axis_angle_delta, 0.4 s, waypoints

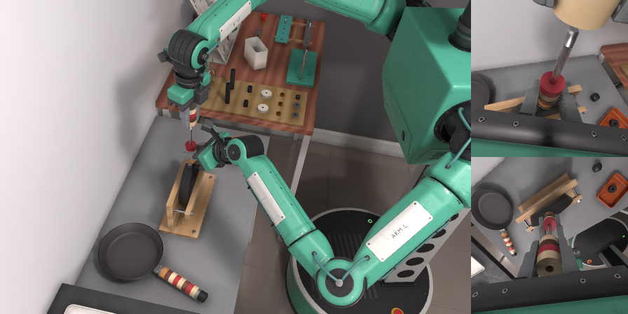R 690 16 373, 0 0 -100, -59 -80 0, 27. L 690 15 247, 66 -49 -57, -60 -80 1, 27. Base. Camera 660 837 1145, -8 -66 -74, -100 5 6

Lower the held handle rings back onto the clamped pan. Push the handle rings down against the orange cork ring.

right position: 0.0 0.0 -3.2; rotation: 0.64 -0.71 0.29 0.1; gripper: 1.8
left position: -0.1 0.1 0.1; rotation: 0.85 0.42 0.32 0.1; gripper: 1.8
base: 0.0 0.0 0.0
